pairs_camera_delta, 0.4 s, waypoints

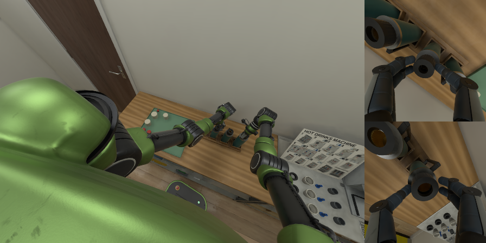R 468 101 896, 15 44 88, 82 -55 13, 52, tips 0 -35 145, 12 34 147, -12 35 146. L 277 51 967, 25 49 84, -96 24 14, 39, tips 0 28 144, 12 -27 146, -12 -29 146. Base. Head 31 58. Camera 1020, 0 -53 -85

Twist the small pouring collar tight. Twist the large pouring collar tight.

R: position x=+1 y=+0 z=-1 rotation rx=-0.3 ry=-32.2 rz=-50.6 thumb thumb_x=+0 thumb_y=+0 thumb_z=+0 index index_x=+0 index_y=+1 index_z=+0 middle middle_x=+0 middle_y=+1 middle_z=+0 | L: position x=+1 y=+1 z=+0 rotation rx=-0.6 ry=-31.3 rz=-49.5 grip=+2 thumb thumb_x=+0 thumb_y=+1 thumb_z=+1 index index_x=+0 index_y=-1 index_z=+0 middle middle_x=+0 middle_y=+0 middle_z=+0 | base forward=+0 left=+0 turn_left=+0.0 | head pan=-0.1 tilt=+0.0
